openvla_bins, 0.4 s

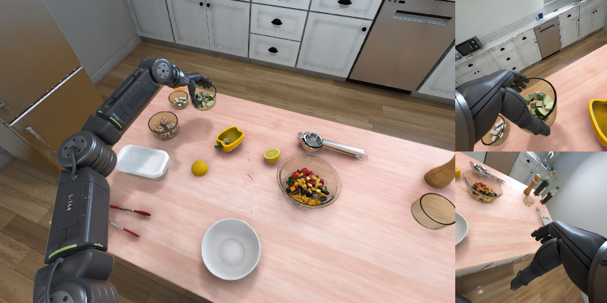R 83 287 326, 3 58 81, 92 -33 21, 81, tips 13 -10 103, 18 89 104, 3 90 105, -11 90 102, -24 88 86. L -86 -194 827, 37 61 70, -42 78 -46, 81, tips 12 7 104, 18 -96 100, 3 -93 105, -11 -90 102, -23 -85 87. Camera 1651, -3 -58 -81

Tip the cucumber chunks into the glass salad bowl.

128 128 128 128 128 128 255 128 128 128 128 128 128 128 128 128 128 128 128 128 128 128 185 165 96 146 144 179 234 128 128 128 128 128 128 128 128 128 128 128 128 128 128 128
